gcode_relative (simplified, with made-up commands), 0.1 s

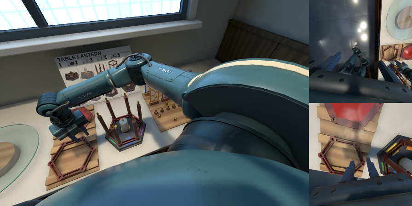R 489 -44 877, 0 -1 -100, -2 -100 1, 34. L 299 332 1199, -1 0 -100, 70 -71 0, 110. Base. Head -49 48. Camera 81 -60 1372, 44 -51 -74, -76 -66 0

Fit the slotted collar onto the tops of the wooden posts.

T1 G91 G1 X-0.1 Y0.4 Z-8.1 A-0.1 B0.1 C1.0 S33.7
